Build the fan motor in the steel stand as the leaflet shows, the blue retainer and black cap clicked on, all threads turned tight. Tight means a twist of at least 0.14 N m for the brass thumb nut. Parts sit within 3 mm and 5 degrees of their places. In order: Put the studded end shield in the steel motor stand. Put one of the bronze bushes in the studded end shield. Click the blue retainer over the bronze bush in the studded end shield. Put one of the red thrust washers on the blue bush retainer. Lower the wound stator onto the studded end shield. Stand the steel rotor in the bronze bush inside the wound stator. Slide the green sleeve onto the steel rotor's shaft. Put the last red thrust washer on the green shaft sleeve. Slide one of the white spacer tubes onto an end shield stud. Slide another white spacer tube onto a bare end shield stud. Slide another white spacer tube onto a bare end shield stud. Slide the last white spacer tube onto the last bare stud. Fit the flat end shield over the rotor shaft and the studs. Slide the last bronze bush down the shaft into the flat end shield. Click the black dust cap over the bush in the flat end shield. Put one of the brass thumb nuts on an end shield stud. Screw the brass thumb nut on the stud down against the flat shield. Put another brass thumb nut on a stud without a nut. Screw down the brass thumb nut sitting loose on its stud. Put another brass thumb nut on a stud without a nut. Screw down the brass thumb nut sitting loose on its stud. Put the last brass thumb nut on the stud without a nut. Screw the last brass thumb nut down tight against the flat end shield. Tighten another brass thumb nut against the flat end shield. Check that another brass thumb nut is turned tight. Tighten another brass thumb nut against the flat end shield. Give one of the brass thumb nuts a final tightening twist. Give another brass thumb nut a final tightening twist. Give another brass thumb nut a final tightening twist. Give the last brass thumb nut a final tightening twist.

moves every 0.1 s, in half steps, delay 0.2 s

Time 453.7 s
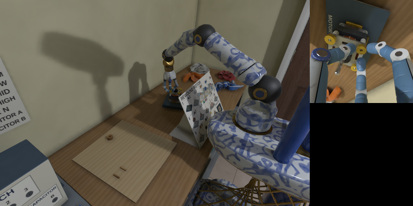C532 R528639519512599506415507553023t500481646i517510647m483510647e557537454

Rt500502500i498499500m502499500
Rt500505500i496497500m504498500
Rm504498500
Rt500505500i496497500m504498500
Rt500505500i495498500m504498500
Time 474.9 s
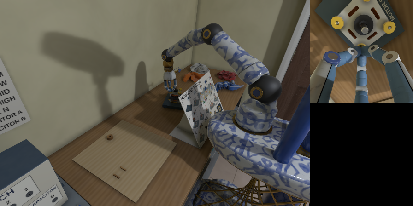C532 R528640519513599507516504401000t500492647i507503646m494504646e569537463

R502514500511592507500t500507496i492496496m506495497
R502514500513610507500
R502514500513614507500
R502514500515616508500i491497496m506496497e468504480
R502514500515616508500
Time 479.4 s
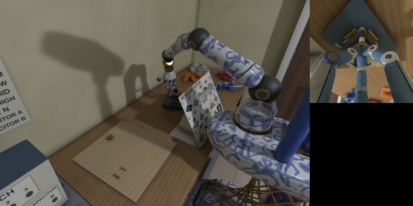C532 R528639519512599507485495599000t500492647i507503647m494504646e550540449

R501498502485386492500t500505497i495499497
R500500500485390492500
R500500500485388492500t500504498
R500500500485388492500t500504498e518496512
R500500500485388492500m504497498
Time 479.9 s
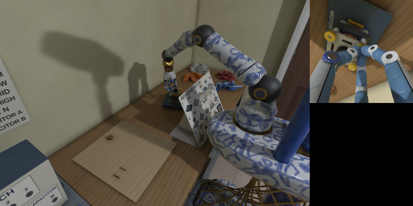C532 R528640519512599506406510533000t500492647i507503647m494504646e556537454

R500500500487390493500
R502500500487390493500
R500500500486388490500
R500500500486388490500
R500500500485388492500
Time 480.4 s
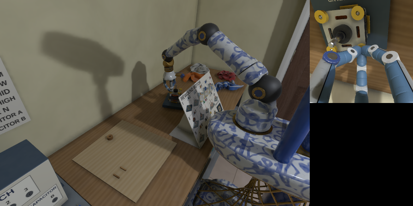C532 R528640519512599506429513431000t500492647i507503647m494504646e562536458

R500500500485388492500
R500502500487396493500
R500510500493436496500
R502518500498486500500m504496498
R500516498505546503500m503497498
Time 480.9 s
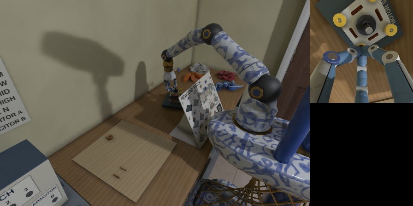C532 R528640519513599507522504402000t500492647i507503647m494504646e568537463

R500514500511592507500t500507496i491497496m506495497
R500514500513612507500m506496497
R502514500515616508500t500508496
R502514500515616508500
R500514500515616508500e470508480
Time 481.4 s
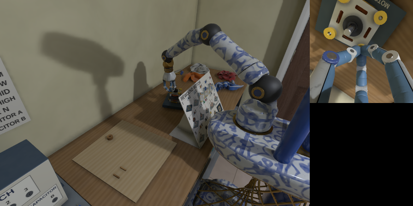C532 R528641519512599507459511409000t500491647i507502646m495503645e566537461

R500514502515616508500t500508497i491498497m506496497e468510480
R500514502515616508500e471510483
R501514502515614508500e473510483
R501514502515616508500e473512483
R501514502515616508500t500508496e473514483
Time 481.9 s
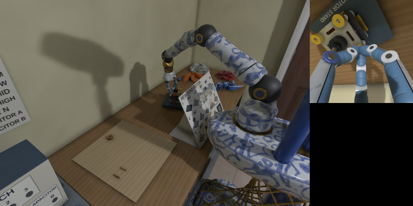C532 R528640519512599507401513495000t500492647i507501646m495503646e559538456

R501514502515614508500
R502516500515614508500
R500516500515616508500
R500516500514616510500
R501514502515616508500
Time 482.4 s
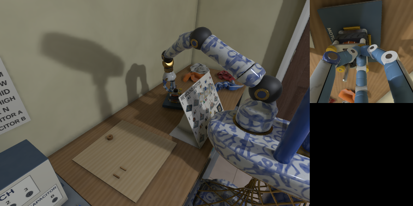C532 R528640519512599507441502580000t500493647i507502646m495503646e552540451

R501514502515616508500m508496496
R500514500515614508500
R502514500515614508500
R502514500515614506500
R502514500515616506500e473530483
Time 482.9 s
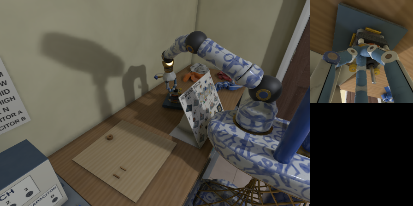C532 R528641519512599506553488584000t500492647i506501646m494504646e547543447

R502514500515618508500e473530483
R502514500515614508500
R502514500515614508500
R502514500515616508500
R502514500513608505500
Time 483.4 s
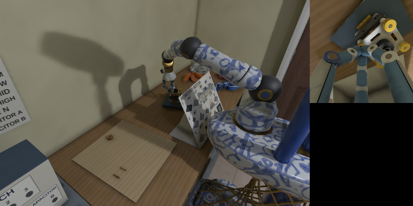C532 R528641519512599507599488501000t500492647i507502646m495504646e541548443

R502514500508566502500
R502514500502524500500
hold
hold
R504504501
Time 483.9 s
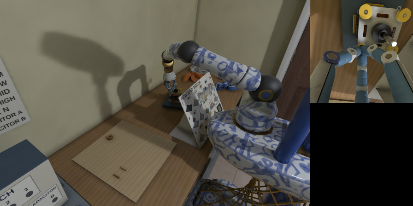C532 R528641519512599507575496433000t500492647i507502647m496504646e538552441

R504494501499494498500
R502494500495456497500
R500494498489416495500
R500496500487398493500e511486507
R500498502487394493500
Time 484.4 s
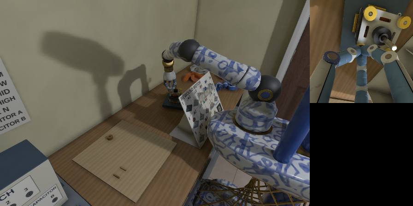C532 R528640519512599506584493445000t500492647i507502647m495504646e539550441

R500500500487392493500
R500500500487394493500
R500500500485394492500
R500500500485394492500t500506497i494498497m504497497
R500498500487394493500
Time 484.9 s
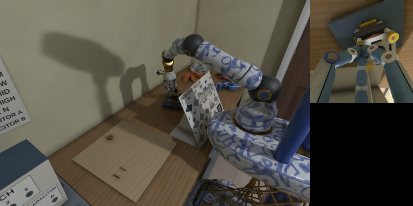C532 R528640519512599507584486553000t500492647i507502647m495504646e543545444

R500498500487394493500t500505497i494499497
R500500500485392492500
R502500500485394492500m504496498
R500500502485394492500e515494514
R500500500485396492500t500505498
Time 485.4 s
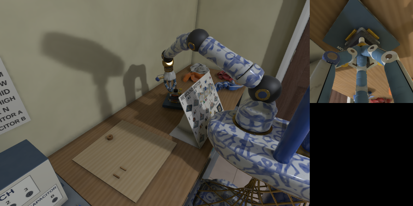C532 R528640519512599507496494600000t500492647i507502647m494504646e549541448

R500500500485394492500
R502500500487394493500
R500500500487394493500
R500502500487402493500
R500514500491440496500
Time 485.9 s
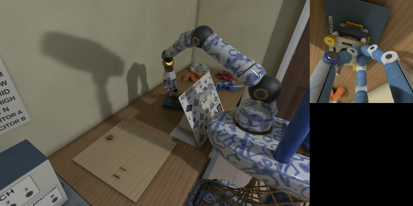C532 R528640519512599507413508548000t500492647i507503647m494504647e554538452

R500524500498488500500
R500524498505544503500t500505497i495500498
R500522498509588506500t500506496i493499497m506497497
R500522498511606507500t500508496i492498497m507496496
R500522498513608507500
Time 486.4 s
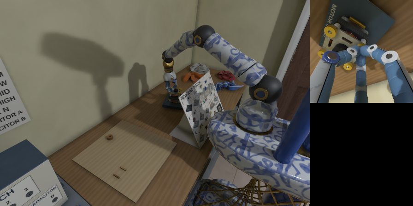C532 R528641519512599507404509527000t500492647i507502646m494503646e556538454

R500522498513612507500
R500522500513610507500i492496497m508496496
R500522500513610507500e471524483
R500524500515610508500e469526482
R500524500515610508500
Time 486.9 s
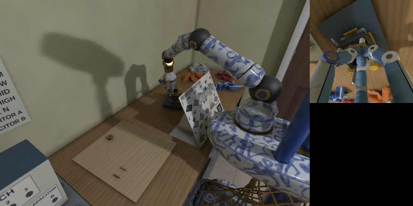C532 R528640519512599506483496598000t500493646i506503646m494504646e551541450

R500524500513610507500
R500524500513608507500
R502524500513608505500
R502522500513610505500
R501522502513612505500
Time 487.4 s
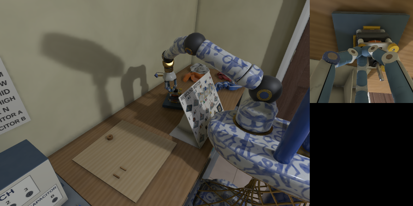C532 R528641519511599507575487565000t500494646i506503646m494505647e545544445

R501522502513610505500
R501522502513610505500
R501522502515610506500e478534489
R503522503513602505500e480534489
R503522503507564504500
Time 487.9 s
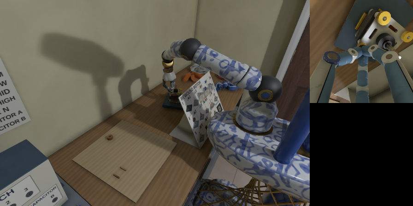C532 R528641519512599506594491466000t500494646i507503647m496506646e540549442

hold
R503522505500506498500
hold
hold
R503508503
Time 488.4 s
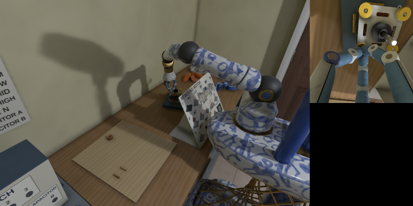C532 R528641519512599507575496434000t500495646i508503647m496506646e538552440

R503496503499496498500
R503494505495456497500
R501496502491414496500
R498496500487398493500t500507497i491496495m507494496
R498498500487396493500
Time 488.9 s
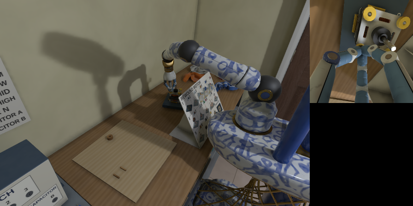C532 R529640519512599506583493445000t500493647i507503647m495505646e539551441

R500500500485394492500e512486509
R502500500485392492500
R500500500487394493500
R500500500487394493500t500505498i493498497m504496498
R500498500485394492500
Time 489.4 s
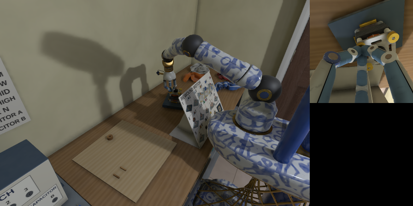C532 R528640519513599506584486552000t500493647i507503647m495504647e543546444

R500500500485394492500m504496497
R500500502487394493500i494498497
R500500500485394492500
R500500500485396492500
R500500500485394492500t500504497
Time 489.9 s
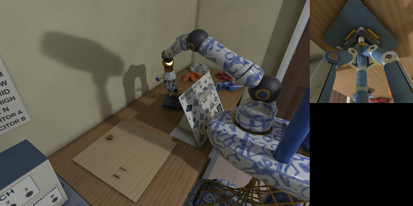C532 R528640519513599507497493600000t500493647i507503648m494505647e548541448

R500500500485394492500e518492512
R500500500485394492500
R500500500485394492500
R502502500487402495500
R502514500493438496500
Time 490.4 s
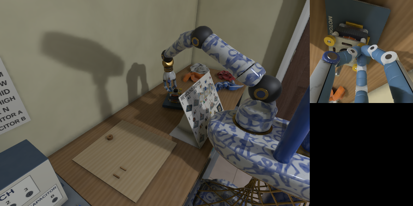C532 R528640519513599506413508549000t500492647i507503647m494504647e554538452

R500524500498486500500
R500524500505544503500i495499498
R502522499509588504500
R502522500511606507500t500508496i492499496m507496496
R502522500513610507500i492499497
